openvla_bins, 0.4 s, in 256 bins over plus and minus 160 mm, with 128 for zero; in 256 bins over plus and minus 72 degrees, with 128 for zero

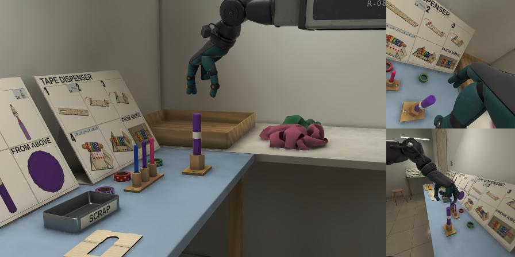R 23 -101 1123, 0 98 18, -64 -14 76, 70, tips 15 5 122, 24 90 123, 6 90 123, -9 31 78, -18 32 70. Base. Camera 1117, -1 -98 -17

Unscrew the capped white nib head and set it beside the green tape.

120 164 122 128 148 132 136 128 137 128 128 120 128 128 121 128 128 128 128 128 128 128 128 128 128
